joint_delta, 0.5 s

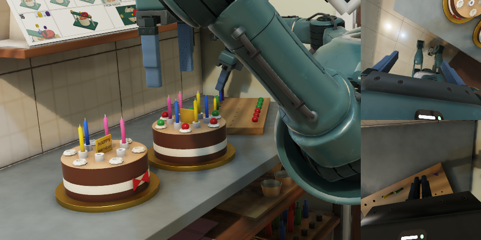R joints 110 69 -113 44 108 -70 -26, 519 -664 77, 41 -2 -91, -4 -100 0, 7. L joints 155 43 -112 110 141 -100 62, 307 173 287, 0 0 -100, 0 -100 0, 110. Torso joints 280. Base. Camera -16 891 427, 39 -88 -27, -92 -38 -6

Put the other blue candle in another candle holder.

R594532470743404490722498 L501500500498501498499500 T499 B500500500
